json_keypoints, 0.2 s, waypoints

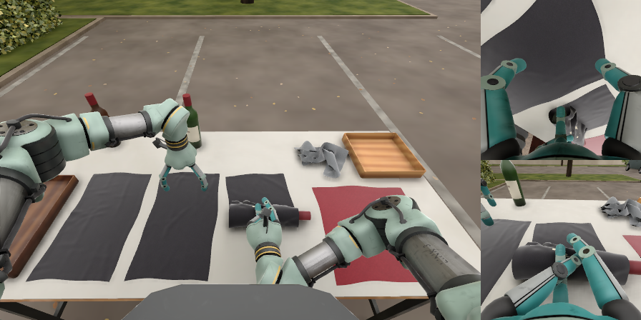R 480 -54 907, 97 6 -22, -6 -87 -49, 29, tips 0 34 130, 13 13 155, -13 7 154. L 580 174 909, 0 0 -100, 100 0 0, 118, tips 0 67 147, 58 -33 147, -58 -34 147. Base. Head 0 45. Camera 107 1 1472, 71 0 -71, 0 -100 0
{"right": {"points": [363.6, -60.3, 933.8, 481.9, -32.3, 919.0, 479.0, -74.7, 895.4], "thumb": [0.0, 33.9, 129.9], "index": [13.2, 12.7, 155.2], "middle": [-13.3, 6.7, 154.4]}, "left": {"points": [579.8, 174.7, 1029.2, 648.5, 174.6, 909.1, 510.6, 174.3, 909.4], "thumb": [0.0, 66.7, 146.9], "index": [58.1, -33.5, 146.9], "middle": [-58.0, -33.7, 146.7]}, "base": [0.0, 0.0, 0.000], "head": [0.002, 0.784]}

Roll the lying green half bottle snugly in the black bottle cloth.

{"right": {"points": [377.3, -59.9, 932.9, 495.7, -29.9, 918.8, 492.5, -76.2, 893.1], "thumb": [0.0, 34.0, 130.1], "index": [12.9, 12.6, 155.1], "middle": [-19.4, 10.5, 155.9]}, "left": {"points": [580.2, 174.6, 1029.1, 649.1, 174.6, 908.9, 510.6, 174.3, 909.2], "thumb": [0.0, 66.7, 146.8], "index": [58.4, -33.7, 146.8], "middle": [-58.3, -34.0, 146.6]}, "base": [0.1, 0.2, 0.000], "head": [0.003, 0.784]}
